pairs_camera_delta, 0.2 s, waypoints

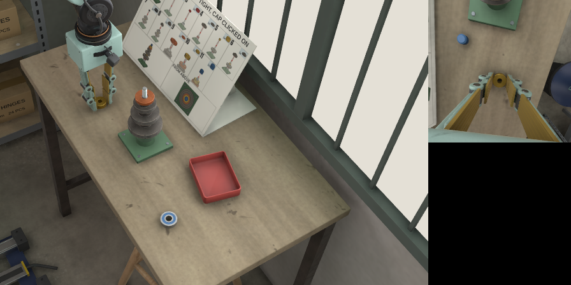R -317 -123 1805, -7 62 78, -80 43 -42, 35. Camera 1379, 7 -62 -78

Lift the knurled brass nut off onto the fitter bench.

position x=+0 y=+0 z=+0 grip=+16
